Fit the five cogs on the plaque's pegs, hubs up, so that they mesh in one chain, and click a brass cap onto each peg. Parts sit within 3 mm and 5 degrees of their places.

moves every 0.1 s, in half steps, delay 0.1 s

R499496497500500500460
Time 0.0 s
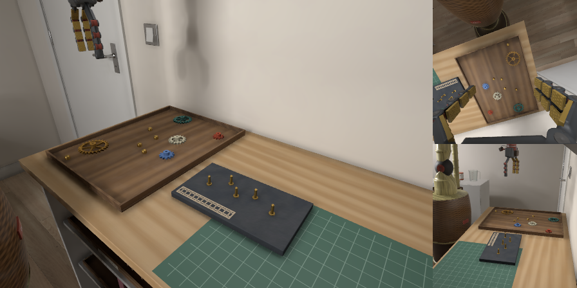C529 R416533437500600500443500582132e362416359

R504500501500498500460
R509506510500498500460
R521518524500496500500
R535530541500494500500
R547542556500494500500
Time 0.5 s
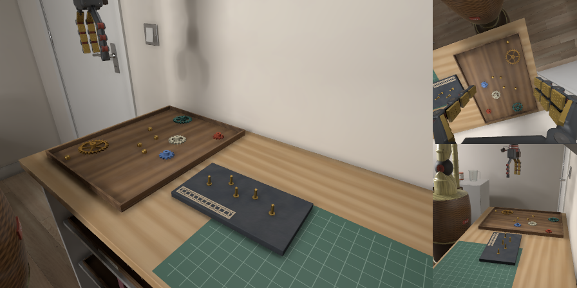C529 R420536442500600500440500580126e367418366

R554550567503494499460
R555556569503492499460
R555558567503492499460
R555558567503490499460
R555560569503490499460
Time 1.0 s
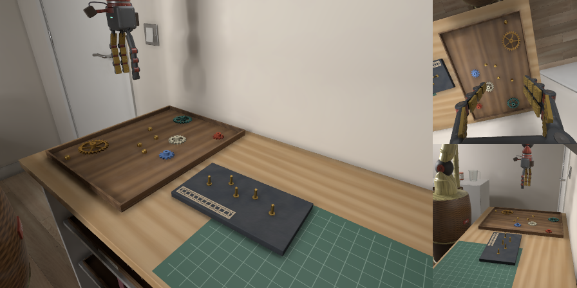C529 R433550458500600499436500577086e379427382

R555562569503490499460
R555562569503492499460
R554562567503492499468
R554564567503490497500
R552566564503490497500
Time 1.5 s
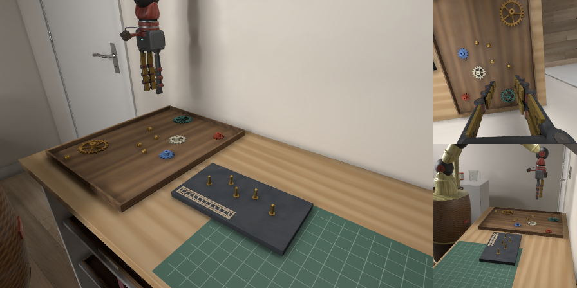C529 R449569478499600499429500571036e395448404

R552568564503492499500
R549566561503492499500
R546562558503492499500
R537554546503492497500
R530546535503492497500
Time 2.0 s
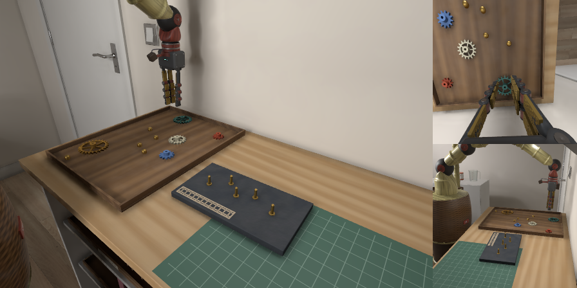C529 R460585493499600499425500566032e404466415

R520532523503494499500
R513520513503496499500
R505510504503496499500
R500502500
hold
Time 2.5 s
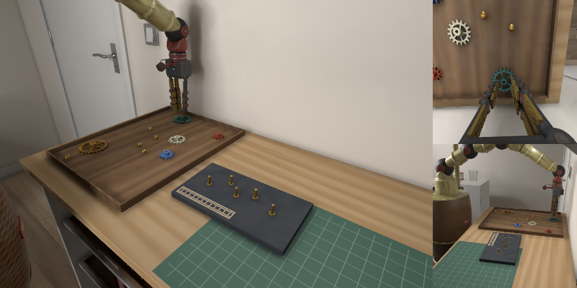C529 R464592497500600500421500562032e407477420

hold
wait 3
R499492496
R500492494
hold
hold
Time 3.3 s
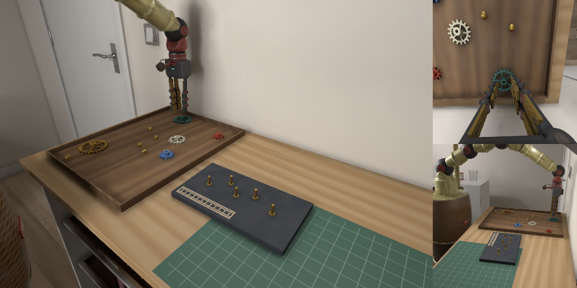C529 R464592497500600500421500562032e407477420

hold
R503504499
R504514499
R504526499
R503530499
R501526498
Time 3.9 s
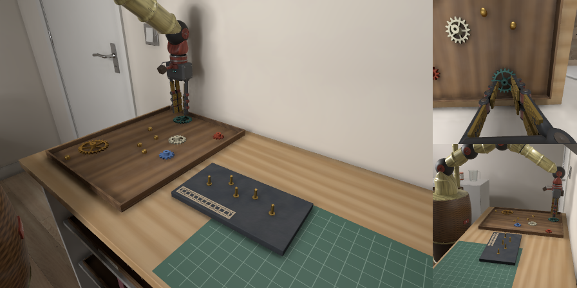C529 R465596498500600500421500562032e409481421

R501516498
R499506496
hold
hold
hold
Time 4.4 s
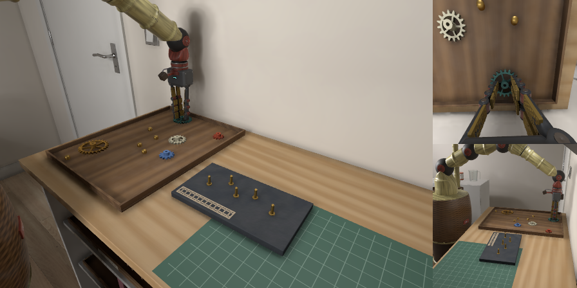C529 R465600498500600500421500562032e409482422

R499496497500500500468
hold
hold
hold
hold
hold
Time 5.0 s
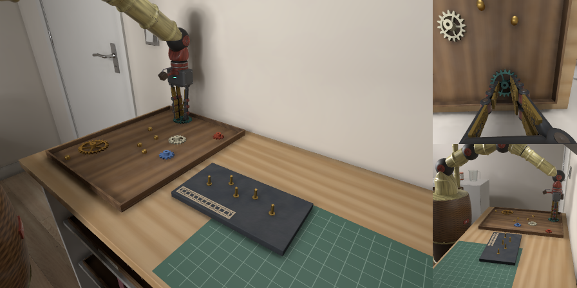C529 R465600498500600500421500562024e409482422

hold
hold
hold
hold
R499494497
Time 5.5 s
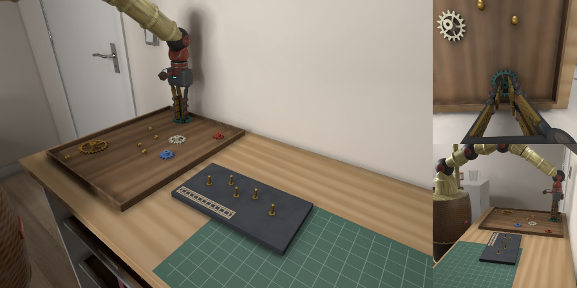C529 R465600498500600500421500562016e409482422

R499478497
R501458496
R504448489
R507454473
R518456447
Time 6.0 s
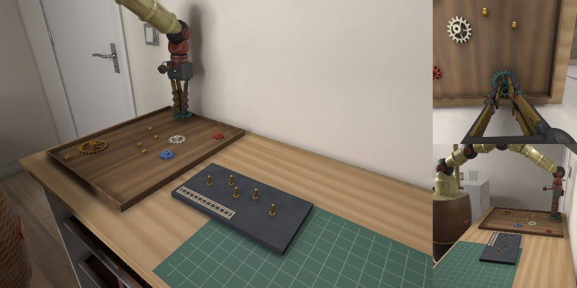C529 R466592496500600500421500562016e408476419

R529458421
R535460402
R537468390
R540472389
R540478389
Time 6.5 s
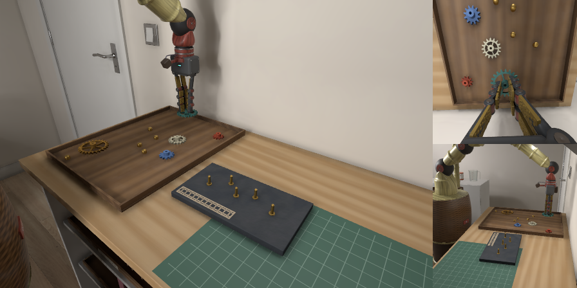C529 R475583472500600501421500562016e411462405

R540482389
R540486387
R540488387
R542488388
R542490388
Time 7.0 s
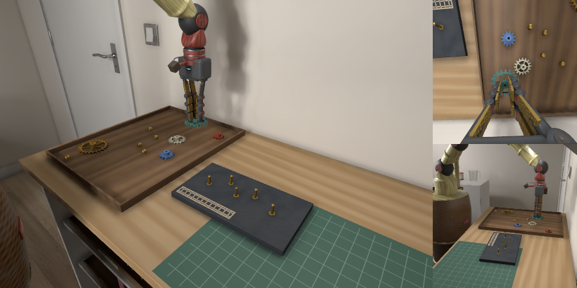C529 R484581446500600500421500562016e414454393

R540494387
R538496393
R536498400
R531500415
R523504432500502500500
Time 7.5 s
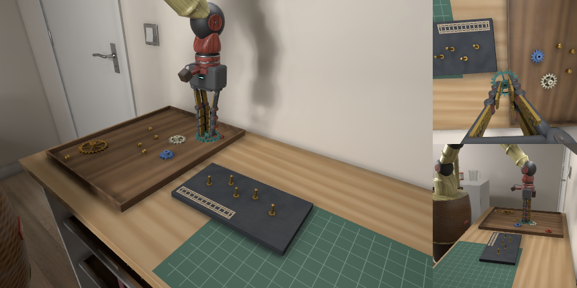C529 R495581417500600500421500562016e419450377

R515506455
R508506471
R503502486
hold
hold
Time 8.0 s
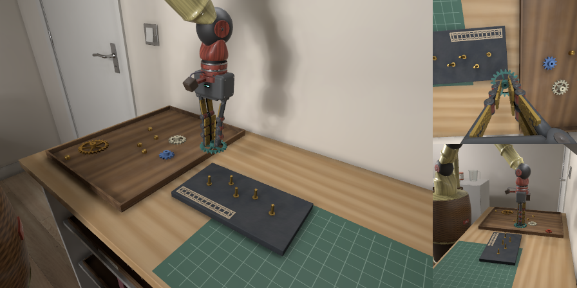C529 R497582410500600500422500563016e421450374

hold
hold
hold
R497498501
hold
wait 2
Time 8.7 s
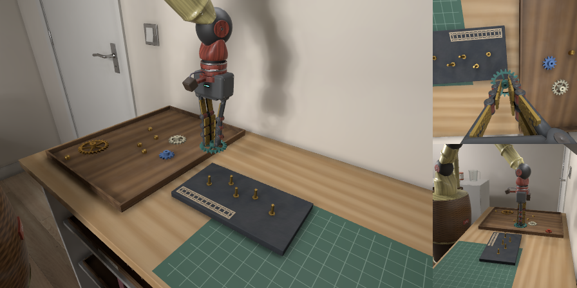C529 R497583411500600500422500562016e421450374

R497498489500498500500
R496498475500494500500
R494500454500492500500
R492502436500492500500
R491506421500492500500
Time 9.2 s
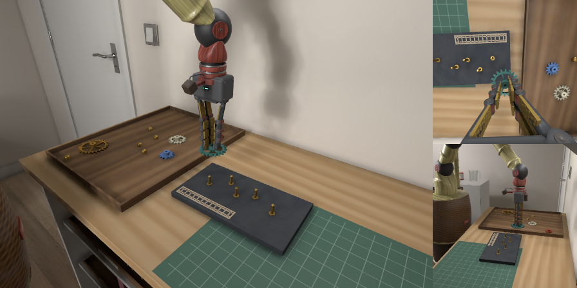C529 R497583405500600500419500559016e421449372

R491508421500492500500
R493514432500492500500
R495518452498494499500
R494520473
R497516491498498499500
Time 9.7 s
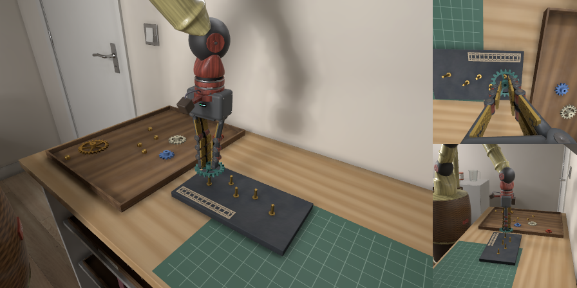C529 R495588388500600500416500554016e421447363

R498508499
hold
hold
hold
hold
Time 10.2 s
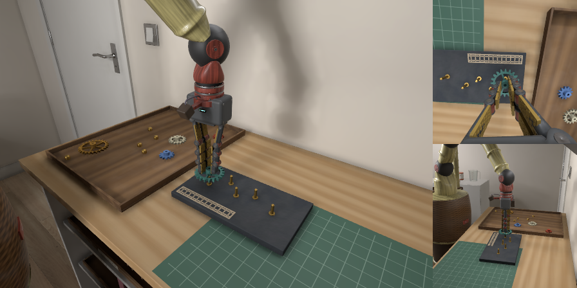C529 R495589388500600500416500554016e422448363

hold
R496498499
R494502500
R494506500
R496508501
R498508499
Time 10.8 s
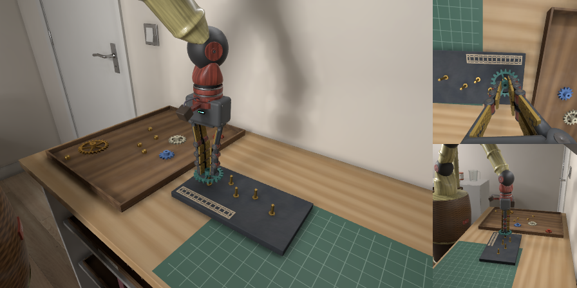C529 R494590388500600500416500554016e422448364

R498508499
R498510499
R496510499
R496508499
R496508499
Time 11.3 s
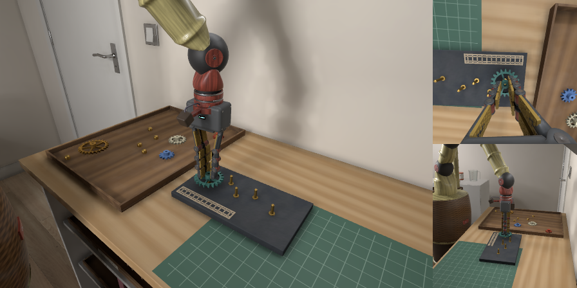C529 R495594388500600500416500554016e423450364

R496510499
R496510499
R496510499
R496510499
hold
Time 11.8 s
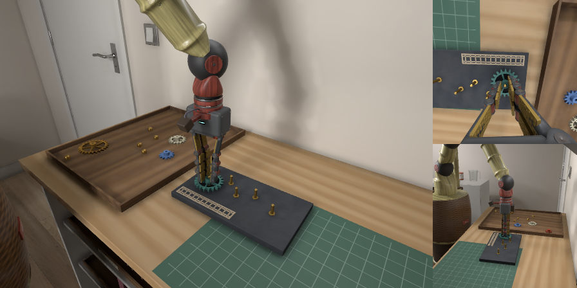C529 R495597388500600500416500554016e425452365

hold
hold
R498498499500500500516
hold
hold
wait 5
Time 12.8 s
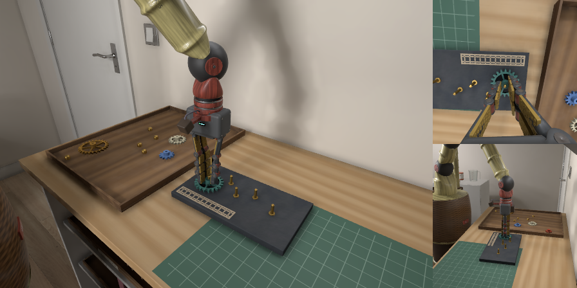C529 R495597388500600500416500554022e425452365

hold
hold
R498484499
R498466499
R494454504
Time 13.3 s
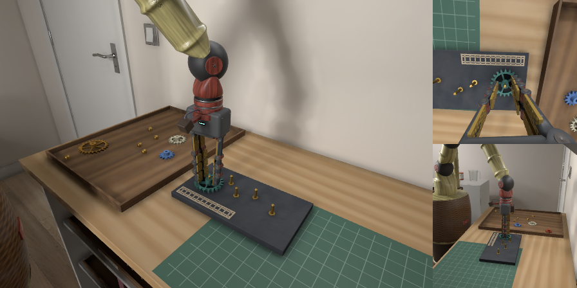C529 R495595388500600500416500554032e424451364

R485456512500502500500
R469462530
R453466552500504500500
R436474571499504502500
R426480583499504502500
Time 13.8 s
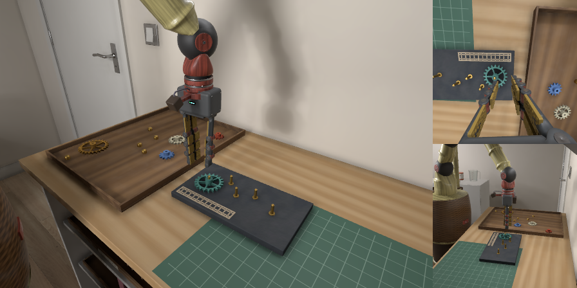C529 R486586398500600500417500556032e415444368

R423488586500504500500
R423496586502506501500
R424504582502506501500
R430512578
R440518566502504501500
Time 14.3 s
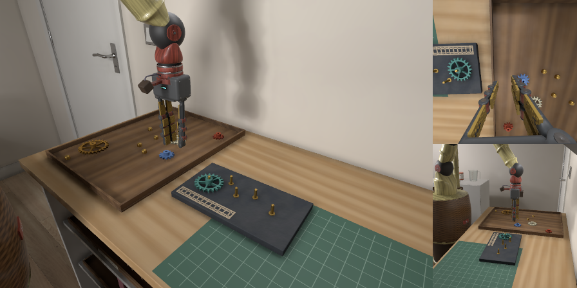C529 R467586420501600500419501559032e406442378

R451524551501506503500
R466524533
R482522515502504501500
R494514504
hold
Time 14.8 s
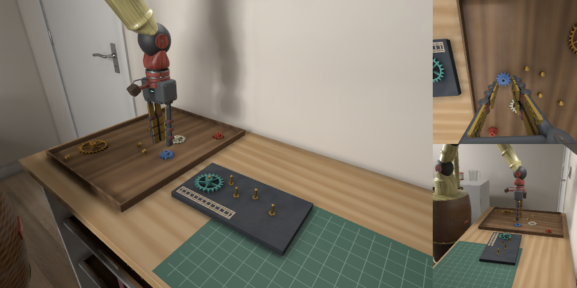C529 R460592428500600500422500562032e404444384

Re515502513
R499496497
hold
hold
hold
hold
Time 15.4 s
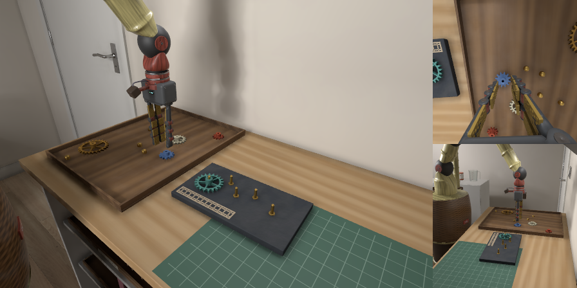C529 R459592428500600500422500562032e405444385

R501496496
hold
hold
hold
R502506494
R504516493
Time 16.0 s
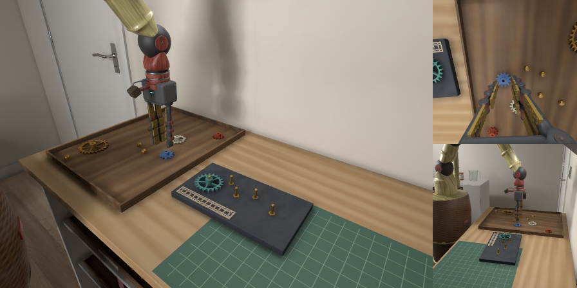C529 R460593428500600500422500562032e405444385

R504526493
R503528497500500500500
R501524498
R499516497
R499506497
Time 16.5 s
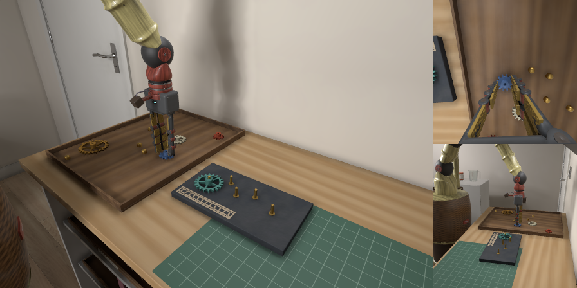C529 R461600428500600500422500562032e409448387

hold
hold
R499498497500500500468
hold
hold
hold
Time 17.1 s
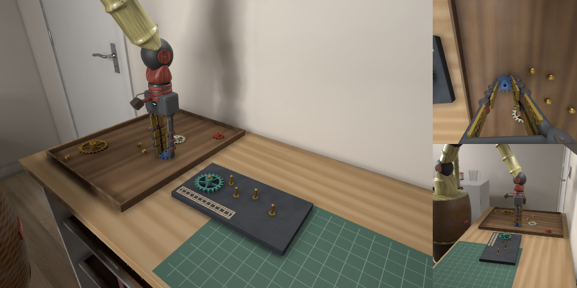C529 R461600428500600500422500562031e409449387

hold
hold
hold
hold
R501492496
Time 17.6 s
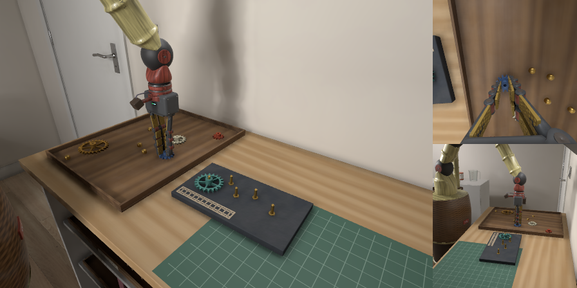C529 R461600428500600500422500562016e409449387

R501476496
R501460496
R504450493500498500500
R513452487500496500500
R535452470500494500500
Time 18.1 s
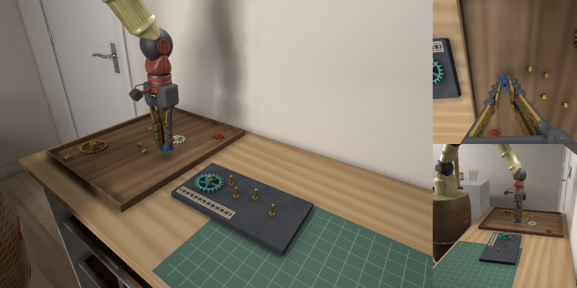C529 R462592426500600500421500561016e406444384

R558454452500492500500
R576460437499490502500
R583470429499490502500
R587480428500490500500
R588486426501490498500
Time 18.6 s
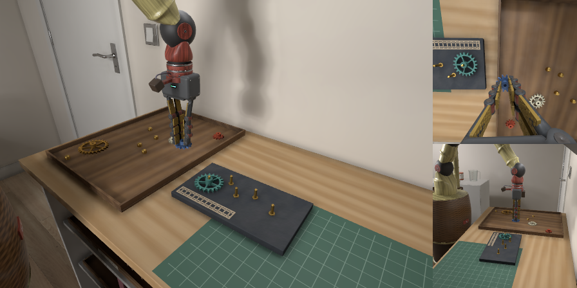C529 R478584413499600500416499555016e410443376

R588492426499490497500
R588498426499490497500
R582504431499492497500
R574510436499492497500
R561516449499492497500
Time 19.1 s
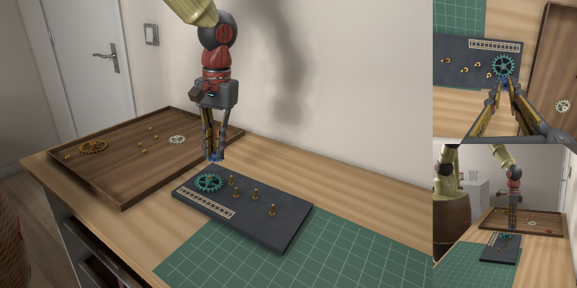C529 R502584393499600500412499547016e424450366

R544522462499494497500
R524522479501496498500
R509518492
R498508499500498500500
hold
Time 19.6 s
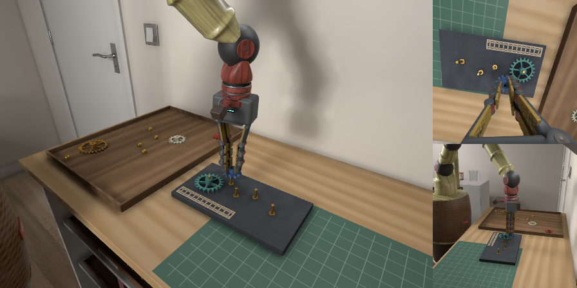C529 R509589388500600500410499544016e429455363

R497496501
hold
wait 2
R496496501
R495496503
hold
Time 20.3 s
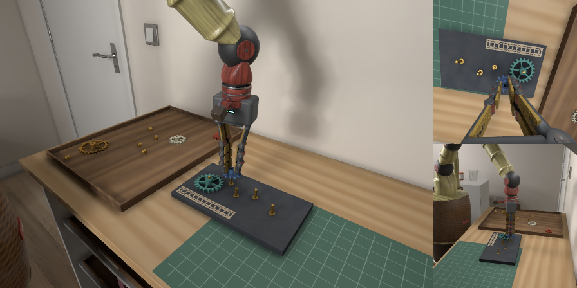C529 R509590388499600500410499544016e430455364

hold
R497496501
hold
hold
R496500499499500497500
R496502499
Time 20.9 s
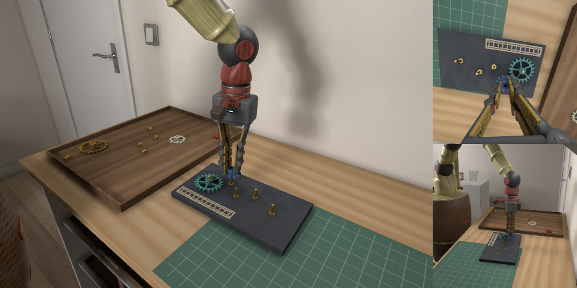C529 R509590388500600500410500544016e430455364

R496506499
R498508499
R498510499
R498508499
R496508499
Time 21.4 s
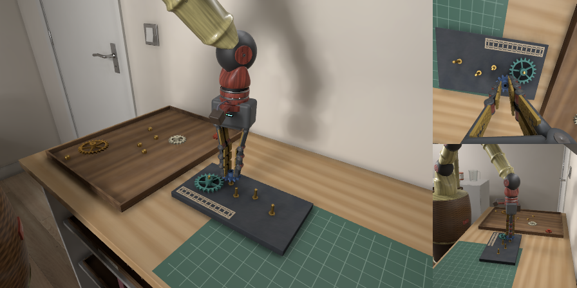C529 R509592388500600500410500544016e430457364

R496508499
R496508501
R496510501
R496510499
R496510499
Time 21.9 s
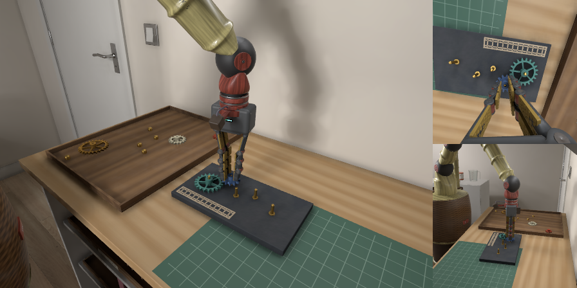C529 R509596388501600500410501544016e431458365

R496508499
R496506501
R496502501
hold
hold
R498500499500498500516
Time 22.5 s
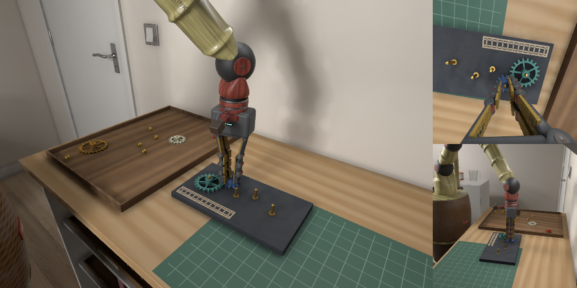C529 R509597388501600500410501544016e432459365

hold
hold
hold
hold
R498496499
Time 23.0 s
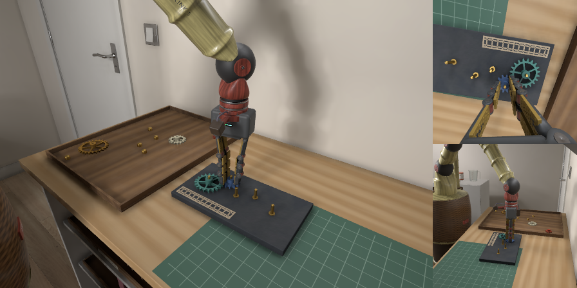C529 R509598388500600500410501543028e432459365

hold
hold
R496488501
R496470501
R496454505500502500500
R489454515500504500500
